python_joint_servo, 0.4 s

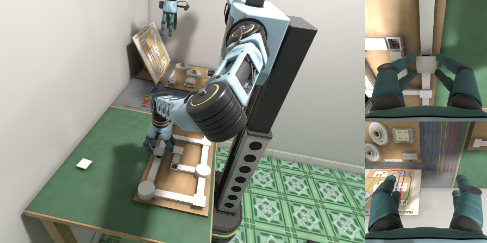R joints -18 128 26 121 -56 75 131, 390 -264 361, 0 0 -100, 0 100 0, 112, tips 19 -66 131, 19 66 131, -19 66 131, -19 -66 131. L joints 57 77 -98 128 -124 64 59, 298 278 60, 0 0 -100, 100 -2 0, 35, tips 19 26 130, 19 -26 131, -19 -26 130, -19 26 130. Torso joints 812. Base. Camera 183 839 658, 5 -79 -62, -98 -15 10
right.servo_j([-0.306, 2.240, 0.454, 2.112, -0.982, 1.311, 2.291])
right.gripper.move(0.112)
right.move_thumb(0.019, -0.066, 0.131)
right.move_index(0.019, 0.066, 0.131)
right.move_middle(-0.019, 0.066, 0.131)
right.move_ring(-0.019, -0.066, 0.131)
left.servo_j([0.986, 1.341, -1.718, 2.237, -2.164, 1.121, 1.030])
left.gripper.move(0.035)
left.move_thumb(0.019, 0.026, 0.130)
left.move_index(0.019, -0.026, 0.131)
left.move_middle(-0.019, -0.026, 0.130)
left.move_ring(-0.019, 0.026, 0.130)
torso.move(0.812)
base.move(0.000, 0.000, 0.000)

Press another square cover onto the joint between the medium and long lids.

left.servo_j([0.955, 1.308, -1.732, 2.191, -2.196, 1.086, 1.040])
left.gripper.move(0.020)
left.move_thumb(0.019, 0.017, 0.129)
left.move_index(0.019, -0.012, 0.127)
left.move_middle(-0.019, -0.013, 0.127)
left.move_ring(-0.019, 0.013, 0.127)
